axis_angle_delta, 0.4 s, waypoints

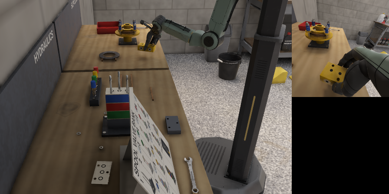R 621 -176 77, 42 6 -91, 14 -99 0, 49, tips 18 21 149, 30 90 150, 8 90 150, -14 52 68. Base. Camera -165 1459 733, 38 -78 -50, -90 -44 1

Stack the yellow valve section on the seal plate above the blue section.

position: -0.2 0.0 0.5; rotation: 0.23 -0.96 0.18 0.1; gripper: 3.5; thumb: 0.6 4.1 -1.2; index: -0.2 -2.1 -0.5; middle: 0.0 -2.1 -0.7; ring: 0.0 0.0 0.0
base: 0.0 0.0 11.5
